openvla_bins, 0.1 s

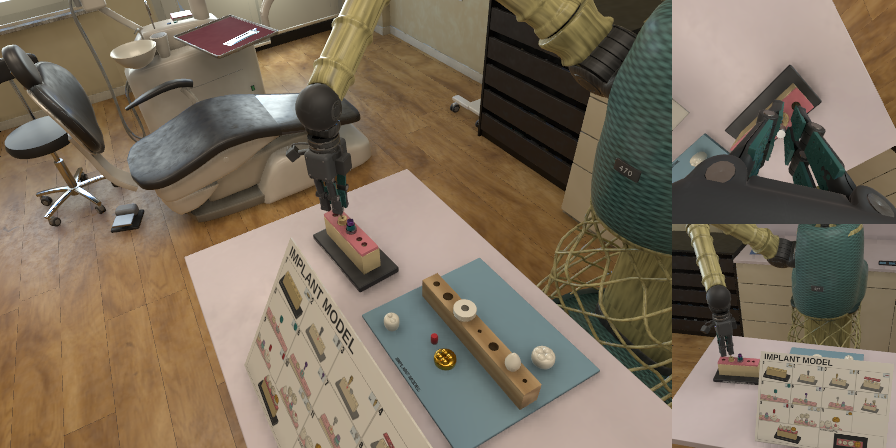R -4 -49 1048, 12 73 67, 49 -63 60, 13. Base. Camera 794, -12 -74 -66

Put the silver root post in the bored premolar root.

129 130 130 128 128 128 9 128 128 128
